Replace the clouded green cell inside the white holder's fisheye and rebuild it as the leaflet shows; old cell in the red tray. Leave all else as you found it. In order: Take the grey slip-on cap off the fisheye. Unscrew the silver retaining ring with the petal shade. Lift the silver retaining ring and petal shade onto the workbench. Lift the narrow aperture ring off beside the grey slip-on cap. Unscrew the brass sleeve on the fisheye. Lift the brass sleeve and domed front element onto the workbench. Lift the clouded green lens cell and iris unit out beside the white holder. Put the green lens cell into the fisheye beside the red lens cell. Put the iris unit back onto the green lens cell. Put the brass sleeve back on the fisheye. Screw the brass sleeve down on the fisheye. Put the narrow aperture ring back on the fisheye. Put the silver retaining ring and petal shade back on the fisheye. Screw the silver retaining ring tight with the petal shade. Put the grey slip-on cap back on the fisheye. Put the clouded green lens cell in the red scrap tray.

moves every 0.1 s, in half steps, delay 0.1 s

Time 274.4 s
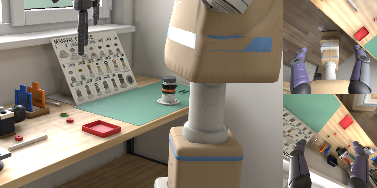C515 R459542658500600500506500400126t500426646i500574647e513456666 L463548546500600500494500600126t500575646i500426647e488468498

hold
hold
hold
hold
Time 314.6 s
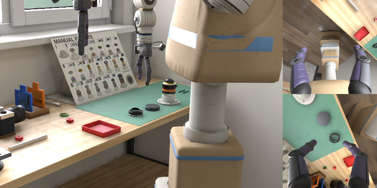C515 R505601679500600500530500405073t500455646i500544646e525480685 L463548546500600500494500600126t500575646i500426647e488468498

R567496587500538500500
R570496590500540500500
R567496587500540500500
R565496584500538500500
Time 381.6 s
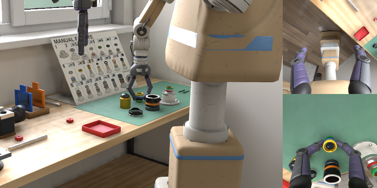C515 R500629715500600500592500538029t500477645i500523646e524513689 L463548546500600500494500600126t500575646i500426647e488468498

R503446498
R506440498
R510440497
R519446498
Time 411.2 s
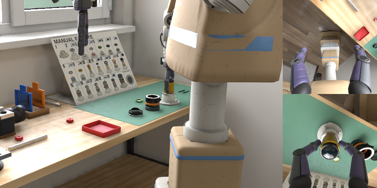C515 R531620716501600500484500401048t500468646i500532646e540498691 L463548546500600500494500600126t500575646i500426647e488468498

R502498499501386502500
R502496499501386502500
R503496498500384500500
R502496499500384500500
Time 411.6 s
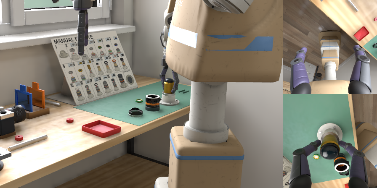C515 R531620716500600500560500420048t500468646i500532646e539497691 L463548546500600500494500600126t500575646i500426647e488468498

R502498499501388502500
R502496499501388502500
R503496498500386500500
R502496499500386500500
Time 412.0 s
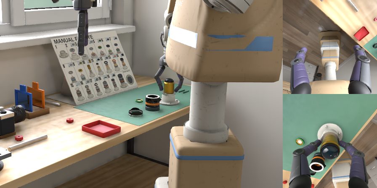C515 R531620716500600500600500490048t500468646i500532646e537497691 L463548546500600500494500600126t500575646i500426647e488468498

R503498498500386500500
R502498499500388500500
R500496497500402500500t500505500i500495500
R500496497500442500500
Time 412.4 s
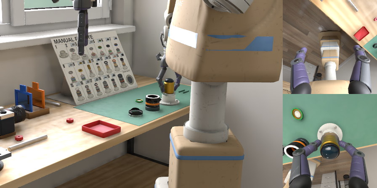C515 R531620716500600500575500566048t500468646i500532646e535497690 L463548546500600500494500600126t500575646i500426647e488468498

Rt500505500
Rt500501500i500499500
Rt500504499i500494499
Rt500508498i500489497
Rt500509497i500487496
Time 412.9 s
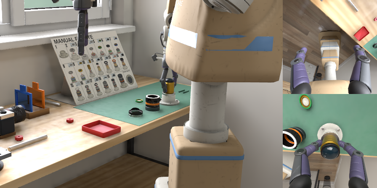C515 R531620716500600500556500583040t500472646i500529646e535497690 L463548546500600500494500600126t500575646i500426647e488468498

R503496498501514502500
R503496498501554502500t500510498i500487497
R504496499501590502500
R504496499500606500500t500509498
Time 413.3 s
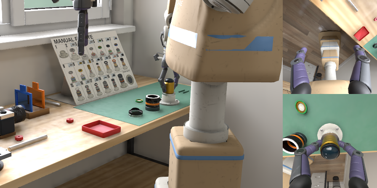C515 R531620716499600500575500567039t500473646i500528646e535497690 L463548546500600500494500600126t500575646i500426647e488468498

R504496499500608500500
R504496499500610500500
R503496498500610500500
R503496498500612500500
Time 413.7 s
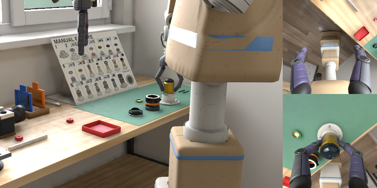C515 R531620716500600501600500495039t500472646i500528646e536497691 L463548546500600500494500600126t500575646i500426647e488468498

R503496498500610500500
R503496498500612500500
R503496498500612500500
R503496498500610500500
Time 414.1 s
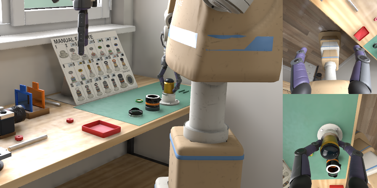C515 R532620716500600501567500426039t500472646i500528646e537497691 L463548546500600500494500600126t500575646i500426647e488468498

R503496498500612500500
R503496498500610500500
R502496496500612500500
R502496496500612500500
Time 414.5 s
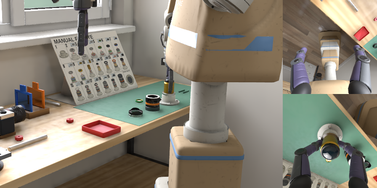C515 R532620716501600500495500400039t500472646i500528646e538497691 L463548546500600500494500600126t500575646i500426647e488468498

R502496496500612500500
R500496497500610500500
R500496497500610500500
R500496497500610500500
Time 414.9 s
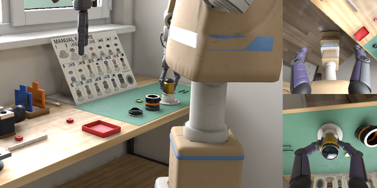C515 R532620715501600500425501434039t500472646i500528646e539498691 L463548546500600500494500600126t500575646i500426647e488468498

R500496497500598500500
R502496499500556500500
Ri500488498
R503496498501502502500t500506499i500492499
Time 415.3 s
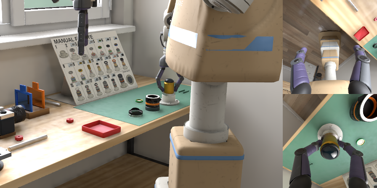C515 R532620715501600499402501483039t500472646i500528646e540498691 L463548546500600500494500600126t500575646i500426647e488468498

Ri500493499
R503498498500500500500i500492498
R502498499t500506498i500491498
hold
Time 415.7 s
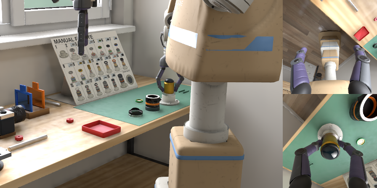C515 R532620715501600499401500483039t500472646i500528647e540498691 L463548546500600500494500600126t500575646i500426647e488468498

R502496499500506500500t500509498i500487497
R502496499501526502500t500515496i500479494
R502496499501546502500t500518494i500474491
R500496497501562502500i500475491
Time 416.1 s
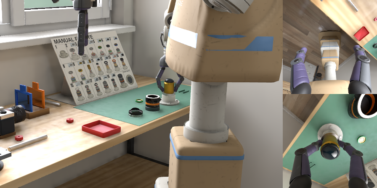C515 R532620715500600500400500494038t500473646i500528647e540498691 L463548546500600500494500600126t500575646i500426647e488468498

R500496497503570500500t500515495i500477492
R502496499500574500500i500478493
R502496499500564500500
R502496499500538500500i500477492
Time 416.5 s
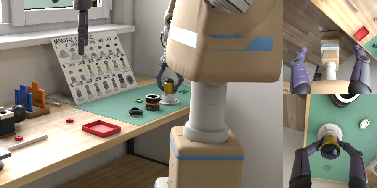C515 R531620715500600500409500542038t500473646i500528646e541498691 L463548546500600500494500600126t500575646i500426647e488468498

R502496499t500519494i500472490
Rt500522492i500468487
Rt500525490i500464484
R502496499500508500500t500529487i500458479
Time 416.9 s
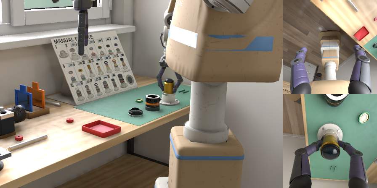C515 R531620715500600500414500551037t500474646i500527646e542498691 L463548546500600500494500600126t500575646i500426647e488468498

R502496499500530500500t500531486i500457478
R502496499500548500500
R502496499500556500500
R503496500500552500500t500530487i500456478
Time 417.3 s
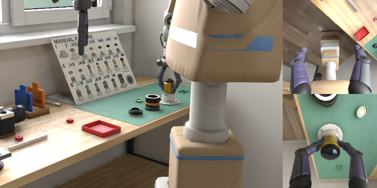C515 R531620715500600500427500569036t500474645i500527646e542498691 L463548546500600500494500600126t500575646i500426647e488468498

R503496500500534500500
hold
R502496499
hold
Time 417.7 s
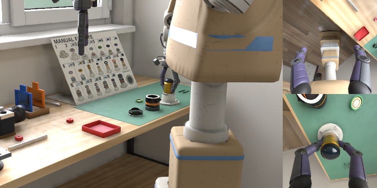C515 R531620715500600500441500581036t500474645i500527646e542498691 L463548546500600500494500600126t500575646i500426647e488468498

Rt500520493i500470489
Rt500505499i500492499
R502494499503502500500t500499500i500501500
R502488499503496500500t500497500i500503500
R500478497500486500500t500494500i500506500
R502462496500470500500t500482500i500518500
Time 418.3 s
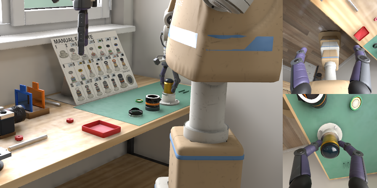C515 R531619715500600501440499580043t500470646i500530647e543498691 L463548546500600500494500600126t500575646i500426647e488468498

R503448498500456500500i500515500
R503436498500444500500t500490500i500509500
R502430496500438500500t500498500
R499438493499442498500e514460489
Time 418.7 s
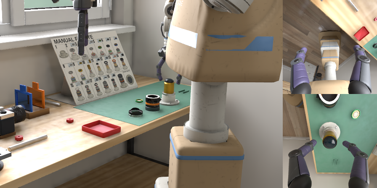C515 R531608715500600501417499556073t500454646i500544647e546490689 L463548546500600500494500600126t500575646i500426647e488468498

R493452488497446500500e510468490
R486470475498450501500e498478494
R478484462500448500500e489484496
R467492447500440500500
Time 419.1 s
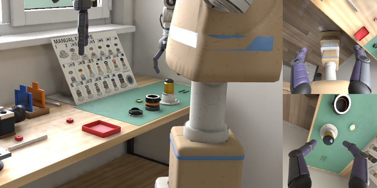C515 R529600712500600501402499520073t500455646i500544647e548481687 L463548546500600500494500600126t500575646i500426647e488468498

R460496435500430500500
R455498429500422500500
R454502427500418500500
R461512437499420498500
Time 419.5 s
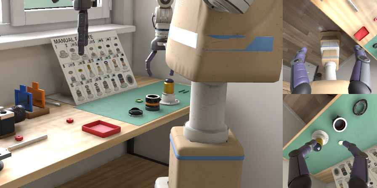C515 R520600699500600501405500469073t500455646i500544647e545479686 L463548546500600500494500600126t500575646i500426647e488468498

R472526454500424500500
R481544469498426501500
R490552480498430501500
R498552491500440500500
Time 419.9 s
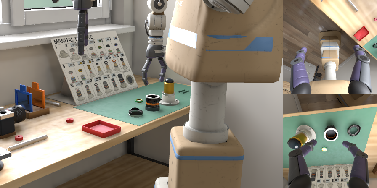C515 R514607690500600499435499424073t500455646i500544647e540484688 L463548546500600500494500600126t500575646i500426647e488468498

R501544494501454502500
R503532498501468502500
R503516498500482500500
R503506498500492500500
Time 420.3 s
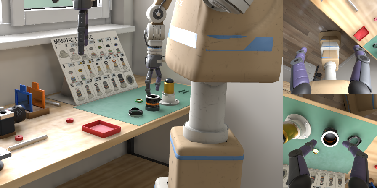C515 R514616690500600499461499408073t500455646i500544647e536493690 L463548546500600500494500600126t500575646i500426647e488468498

hold
R502496499
hold
R502498499
R502504499
R502514499502500499500
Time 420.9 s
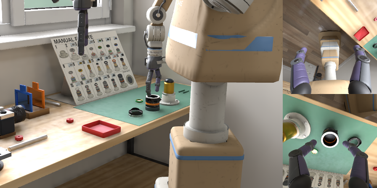C515 R514616690500600499463499407073t500455646i500544647e536494690 L463548546500600500494500600126t500575646i500426647e488468498

R502528499
R500538497
R502542499
R502540499
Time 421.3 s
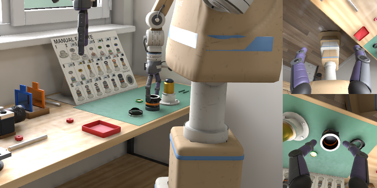C515 R514622690500600500463500407073t500455646i500544647e535499691 L463548546500600500494500600126t500575646i500426647e488468498

R502528499
R503514498
R503504498
hold
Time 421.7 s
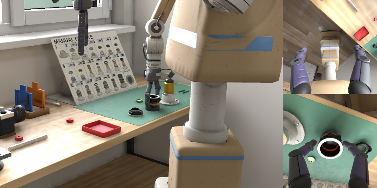C515 R514629690500600500463500407073t500455646i500544647e533506691 L463548546500600500494500600126t500575646i500426647e488468498

hold
Rt500508500i500492500
Rt500512500i500488500
Rt500512500i500488500
Rt500503499i500495499
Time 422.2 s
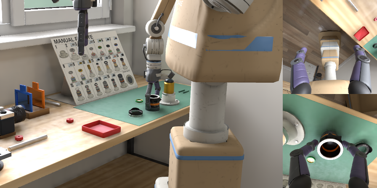C515 R514629690500600500463500407060t500462646i500538647e533506691 L463548546500600500494500600126t500575646i500426647e488468498

Rt500505499i500490498
Rt500509498i500485497
Rt500510498
Rt500512498i500485497
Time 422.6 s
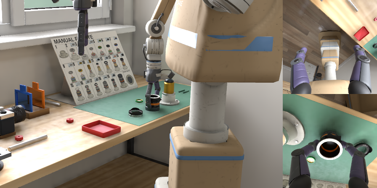C515 R514629690500600500463500407053t500464646i500534646e533506691 L463548546500600500494500600126t500575646i500426647e488468498

hold
hold
R502492499
R502484499
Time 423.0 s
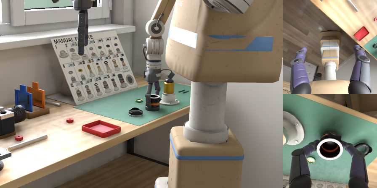C515 R514629690500600500463500407052t500465646i500534646e533506691 L463548546500600500494500600126t500575646i500426647e488468498

R500472497
R502460496
R503442498
R503426500
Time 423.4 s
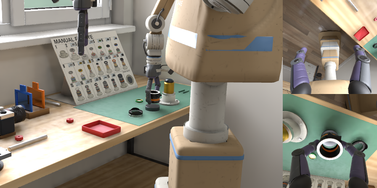C515 R514623690500600500463500407052t500465646i500534646e534501691 L463548546500600500494500600126t500575646i500426647e488468498

R505418504
R509418508
R515430519
R524446532
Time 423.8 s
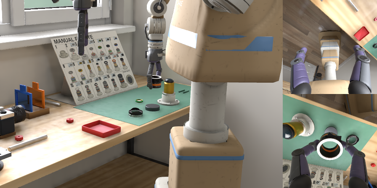C515 R515607691500600500463500407052t500465646i500534646e538487689 L463548546500600500494500600126t500575646i500426647e488468498

R535464549
R544478560
R551488569
R552494571
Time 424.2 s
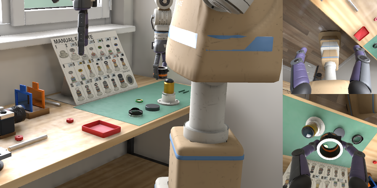C515 R522601702500600500463500407052t500465646i500534646e541479686 L463548546500600500494500600126t500575646i500426647e488468498

R546498563
R537502547
R523512530
R512522516
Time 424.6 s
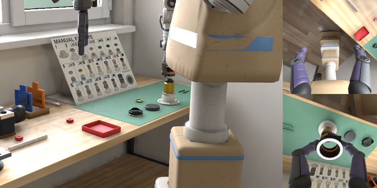C515 R530602714500600500463500407052t500465646i500534646e542481687 L463548546500600500494500600126t500575646i500426647e488468498

R508524507
R504520499
R503510498
hold
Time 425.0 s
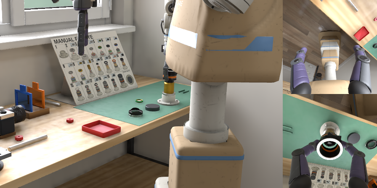C515 R531607715500600500463500407052t500465646i500534646e541486688 L463548546500600500494500600126t500575646i500426647e488468498

R502496499
hold
hold
R502500499501498502500
R500504497
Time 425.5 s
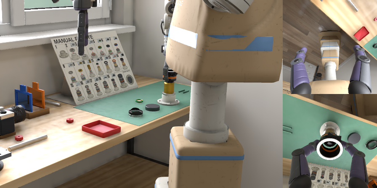C515 R531607716500600500463500407052t500465646i500534646e541486689 L463548546500600500494500600126t500575646i500426647e488468498

R500508497
R502508499
R503508498
R503508498
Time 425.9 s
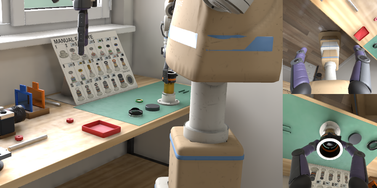C515 R531609716500600500464500407052t500465646i500534646e540488689 L463548546500600500494500600126t500575646i500426647e488468498

R503508498
R500508497
R500508497
R502506499
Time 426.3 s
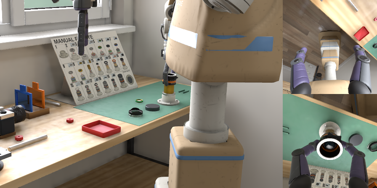C515 R531612715500600500464500407052t500465646i500534646e540490689 L463548546500600500494500600126t500575646i500426647e488468498

R502508499
R503508498
R503508498
R502508499
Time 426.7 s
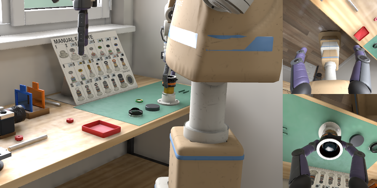C515 R531614715500600500464500407052t500465646i500534646e539492690 L463548546500600500494500600126t500575646i500426647e488468498

R502508499
R503508498
R503508498
R502508499
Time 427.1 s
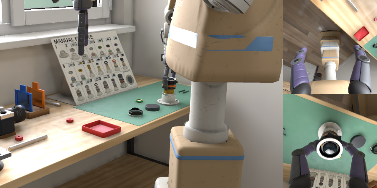C515 R531617716500600500464500407052t500465646i500534646e539494690 L463548546500600500494500600126t500575646i500426647e488468498

R502508499
R500508497
R500508497
R502506499
